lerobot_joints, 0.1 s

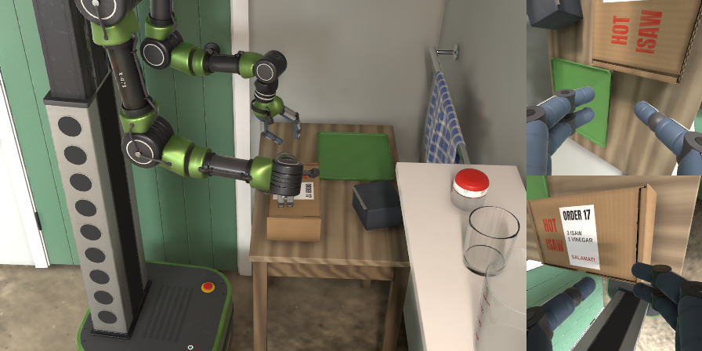R joints 8 1 90 65 -105 81, 444 -115 173, -4 43 -90, 16 -89 -43, 37, tips 0 -28 145, 12 26 147, -12 26 147. L joints -15 -13 112 4 -108 23, 418 148 167, 50 6 -86, -86 -9 -50, 40, tips 0 29 145, 12 -28 147, -12 -27 146. Torso joints 771. Base. Camera 608 -1560 1357, -12 78 -61, 99 15 0
{"right_j1.pos": 7.8, "right_j2.pos": 1.0, "right_j3.pos": 89.6, "right_j4.pos": 64.6, "right_j5.pos": -105.2, "right_j6.pos": 81.4, "right_grip.pos": 29, "right_thumb_x.pos": 0.0, "right_thumb_y.pos": -27.8, "right_thumb_z.pos": 145.3, "right_index_x.pos": 11.5, "right_index_y.pos": 25.9, "right_index_z.pos": 146.9, "right_middle_x.pos": -11.5, "right_middle_y.pos": 26.3, "right_middle_z.pos": 146.8, "left_j1.pos": -15.4, "left_j2.pos": -13.1, "left_j3.pos": 112.2, "left_j4.pos": 3.6, "left_j5.pos": -108.2, "left_j6.pos": 22.5, "left_grip.pos": 31, "left_thumb_x.pos": 0.0, "left_thumb_y.pos": 29.2, "left_thumb_z.pos": 145.3, "left_index_x.pos": 11.5, "left_index_y.pos": -27.7, "left_index_z.pos": 146.7, "left_middle_x.pos": -11.5, "left_middle_y.pos": -27.4, "left_middle_z.pos": 146.2, "t1.pos": 771.0, "forward.pos": 0.0, "left.pos": 0.0, "turn_left.pos": 0.0}

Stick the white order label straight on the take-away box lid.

{"right_j1.pos": 9.9, "right_j2.pos": 1.9, "right_j3.pos": 90.0, "right_j4.pos": 64.5, "right_j5.pos": -107.9, "right_j6.pos": 81.6, "right_grip.pos": 29, "right_thumb_x.pos": 0.0, "right_thumb_y.pos": -27.2, "right_thumb_z.pos": 145.5, "right_index_x.pos": 11.5, "right_index_y.pos": 26.9, "right_index_z.pos": 146.8, "right_middle_x.pos": -11.5, "right_middle_y.pos": 26.6, "right_middle_z.pos": 147.3, "left_j1.pos": -15.5, "left_j2.pos": -13.1, "left_j3.pos": 112.2, "left_j4.pos": 3.6, "left_j5.pos": -108.1, "left_j6.pos": 22.6, "left_grip.pos": 31, "left_thumb_x.pos": 0.0, "left_thumb_y.pos": 29.2, "left_thumb_z.pos": 145.2, "left_index_x.pos": 11.5, "left_index_y.pos": -27.6, "left_index_z.pos": 146.7, "left_middle_x.pos": -11.5, "left_middle_y.pos": -27.5, "left_middle_z.pos": 146.1, "t1.pos": 771.0, "forward.pos": -0.1, "left.pos": -0.1, "turn_left.pos": 0.0}
